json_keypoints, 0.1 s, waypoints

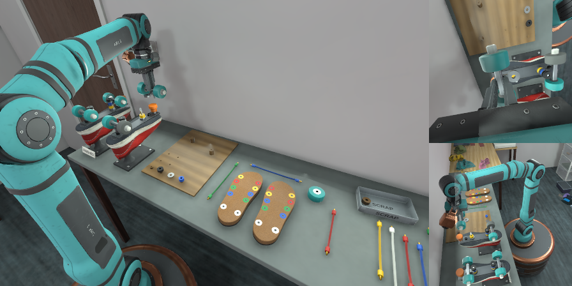R 601 115 1099, 0 0 -100, -99 16 0, 13. Camera -88 -463 1413, 74 33 -59, 37 -93 -5
{"arm": {"points": [601.4, 114.9, 1219.0, 617.8, 112.0, 1099.1, 585.1, 117.2, 1099.0]}}

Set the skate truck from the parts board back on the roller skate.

{"arm": {"points": [596.8, 161.1, 1215.8, 606.9, 159.8, 1095.8, 587.1, 163.2, 1095.8]}}
